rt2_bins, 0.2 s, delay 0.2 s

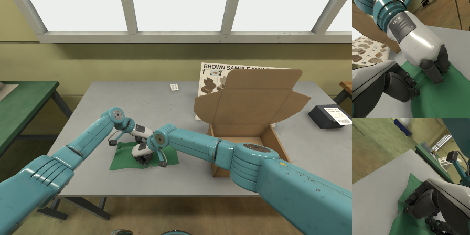R 420 141 836, 0 0 -100, 11 99 0, 0, tips 14 34 125, 21 50 126, 3 49 125. L 504 138 836, 1 0 -100, -11 99 0, 0, tips 16 -33 124, 21 -48 125, 6 -49 124. Base. Head 0 48. Camera 114 0 1466, 67 0 -74, 0 -100 0

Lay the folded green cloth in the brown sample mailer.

0 127 127 137 128 128 129 255 128 128 128 127 127 127 128 128 128 128 128 138 127 129 128 255 128 128 128 128 128 128 128 128 128 128 128 128 128 128
